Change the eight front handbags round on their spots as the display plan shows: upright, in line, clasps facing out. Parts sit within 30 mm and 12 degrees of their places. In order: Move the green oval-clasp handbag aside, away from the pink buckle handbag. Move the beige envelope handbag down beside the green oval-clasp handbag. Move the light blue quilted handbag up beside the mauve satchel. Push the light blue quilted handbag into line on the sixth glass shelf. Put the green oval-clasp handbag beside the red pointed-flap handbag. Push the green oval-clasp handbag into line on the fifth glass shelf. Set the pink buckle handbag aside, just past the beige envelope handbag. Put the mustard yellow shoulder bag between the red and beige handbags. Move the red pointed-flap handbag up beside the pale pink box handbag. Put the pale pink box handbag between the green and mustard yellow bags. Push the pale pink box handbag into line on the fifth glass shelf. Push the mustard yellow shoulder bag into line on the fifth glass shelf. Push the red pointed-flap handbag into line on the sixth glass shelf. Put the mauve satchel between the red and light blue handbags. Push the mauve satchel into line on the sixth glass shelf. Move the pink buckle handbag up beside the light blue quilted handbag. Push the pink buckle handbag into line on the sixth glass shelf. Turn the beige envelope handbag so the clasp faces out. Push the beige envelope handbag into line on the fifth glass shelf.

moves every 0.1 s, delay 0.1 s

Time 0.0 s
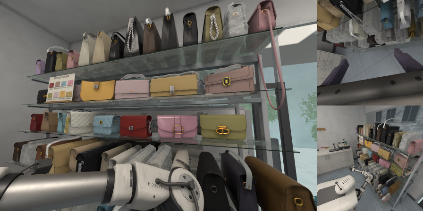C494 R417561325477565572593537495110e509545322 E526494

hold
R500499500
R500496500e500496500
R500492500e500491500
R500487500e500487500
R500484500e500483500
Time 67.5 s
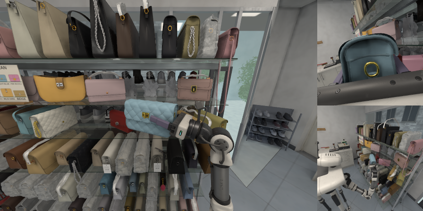C517 R494534352411480541542500591073e552632308 E500517

R505452512500498501500
R504460522e499461520
R502474533
R501487540501500501500
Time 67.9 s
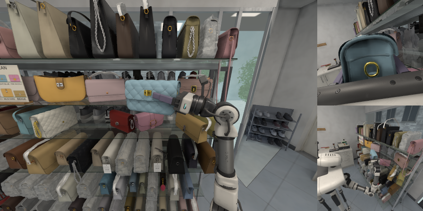C517 R496516358410480538539500592073e553615316 E500517

R500495544
R500498544
R500500544
R500500544
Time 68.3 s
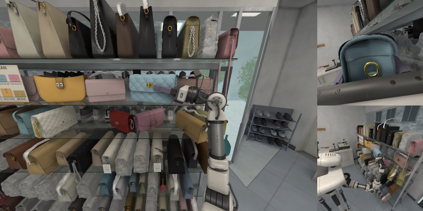C517 R496513376410480538538500592073e549610321 E500517

R500500544
R499499544e485484513
R499500543e484483513
R497501541e484483512
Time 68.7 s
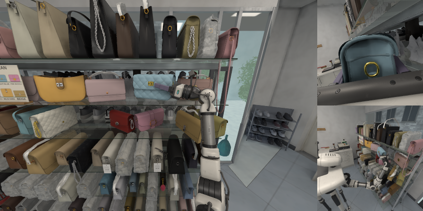C517 R495513395410480538539500592073e543602326 E500517

R491504534e486487510
R486508524499500499500e487493508
R489513512498500496500
R495517504497500494500
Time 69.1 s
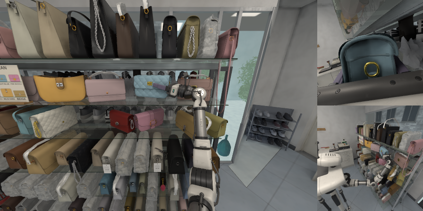C517 R491516408409481538539500592073e538598329 E500517

R500518500497501493500
R500517499497500494500
R500511500498500496500
hold
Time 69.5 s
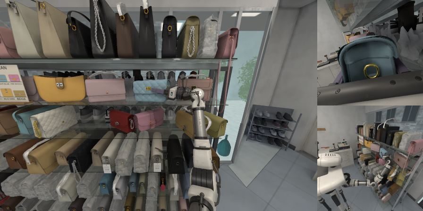C517 R491522408408490539539500592073e540599329 E500517

R500502500
hold
hold
R500500500499500500528
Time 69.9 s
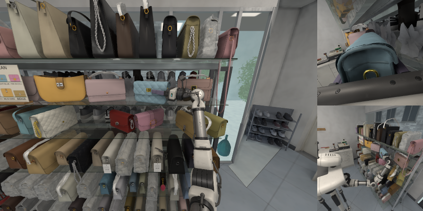C517 R491524408408493539539499592072e540599328 E500517

hold
hold
hold
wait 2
R503500499
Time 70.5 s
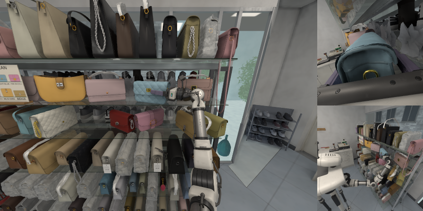C517 R491524408408493539539500592100e540599328 E500517

R518501493
R534501485
R543500481
R541500479
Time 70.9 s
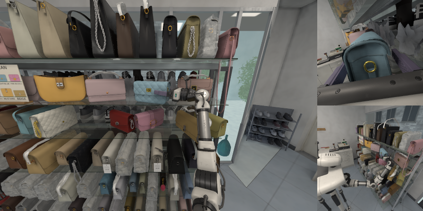C517 R500524405408493539539500592100e546600325 E500517

R527501473499505499500
R508502467499510498500e518523483
R489503461499514497500e516529481
R476504459498517497500e515525481
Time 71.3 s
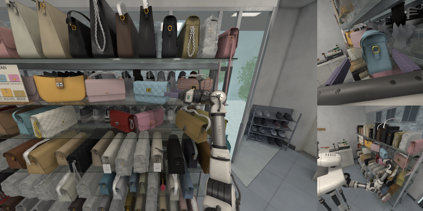C517 R509525395411494546546500589100e552605320 E500517

R469504459498518497500
R466503465498517497500
R464502487499515498500
R465501510500512499500
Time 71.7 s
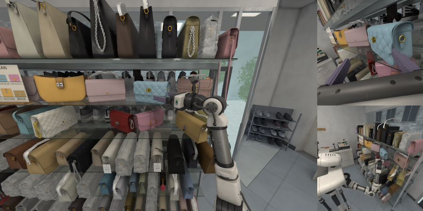C517 R498527379426500567567500574100e559613312 E500517

R477501525500507500500
R493501529
R506500530500501500500
R510500530
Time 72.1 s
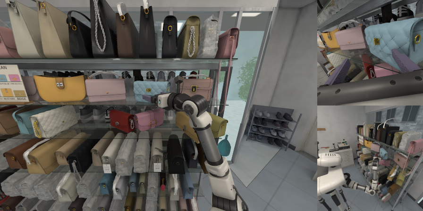C517 R489527387434500575575500566100e555609316 E500517

R508500530
R506500529
R504501526
R504501519500500500510
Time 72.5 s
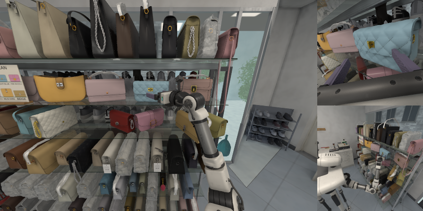C517 R492527400434500575575500566100e553607319 E500517

R511501500e501501499
R519500480e509507491
R521499467
R517499463
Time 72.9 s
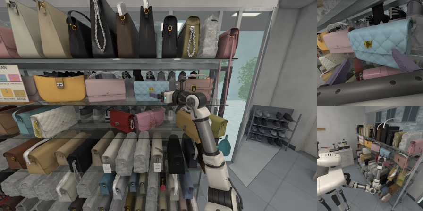C517 R497527397434500575575500566100e556609316 E500517

R514500463
R512500466
R508500478
hold
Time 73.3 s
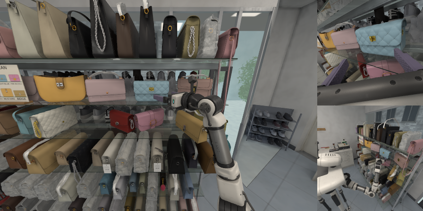C517 R503527383434500576576500566110e561612310 E500517

hold
hold
hold
hold
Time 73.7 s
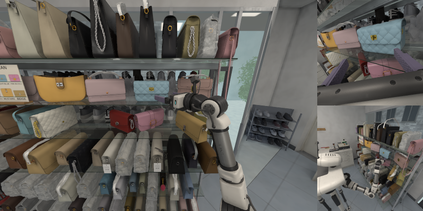C517 R503527382434500575575500566110e561612310 E500517

R508500479
R517501459
R528506455500501500500
R535513464499501501500e511520476
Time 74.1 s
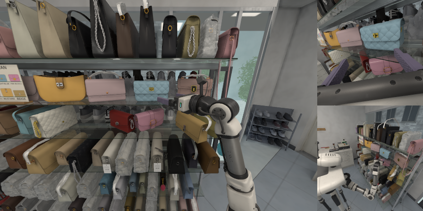C517 R510528370435500576576500565110e566615303 E500517

R541521481499502500500
R545527494500503500500
R548529500500503500500
R548529502500503500500
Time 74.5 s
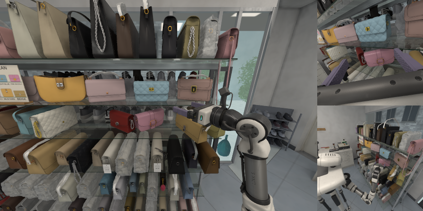C517 R528538365438500578578500562110e568626294 E500517

R548529502499503500500
R548529502499503500500
R548529502500503500500
R548529502500503500500e497516488
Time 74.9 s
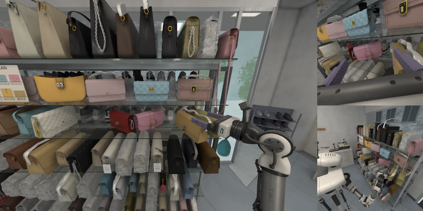C517 R546549366441500580580501559110e568632288 E500517

R547529502500503500500e497513490
R547529502500503500500e499510490
R547529501499504499500e500507489
R547528501499504499500
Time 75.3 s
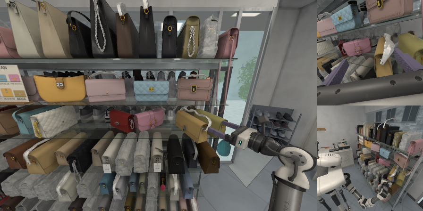C517 R568562367445500583583500555110e567639282 E500517

R547528501500503500500
R548529502500503500500
R547529503500504500500
R544527507500505500500
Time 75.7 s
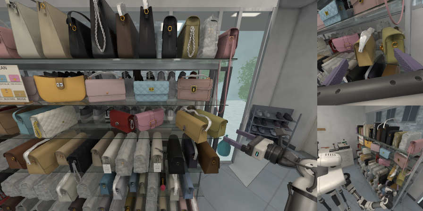C517 R588574368449500586586500551110e568639279 E500517

R529520522501507501500
R511511539503509501500
R493503550504511502500
R485497549504511502500
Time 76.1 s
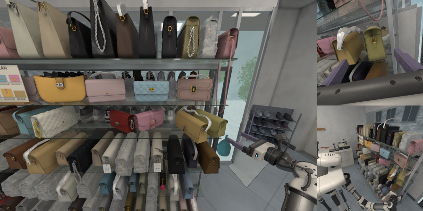C517 R595580382459496591591500541110e566640283 E500517

R487495532503507501500
hold
hold
hold
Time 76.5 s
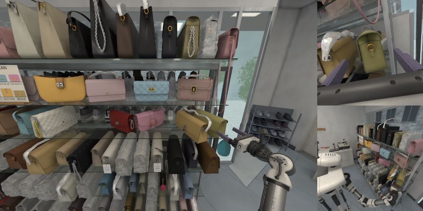C517 R592578390465493593594500535110e563641286 E500517

hold
hold
R499500501
R499501501
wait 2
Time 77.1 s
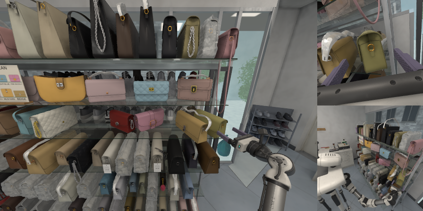C517 R591578390465493593594500535110e563641286 E500517

hold
R496499513
R492499526
R488500532
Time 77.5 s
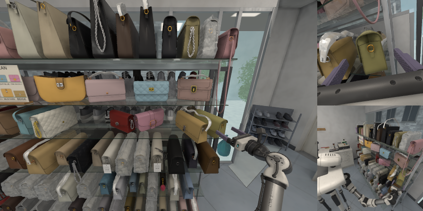C517 R590578395465493593593500535110e563640288 E500517

R487500529500501500500e493496517
R483499524
R480500520
R477500518
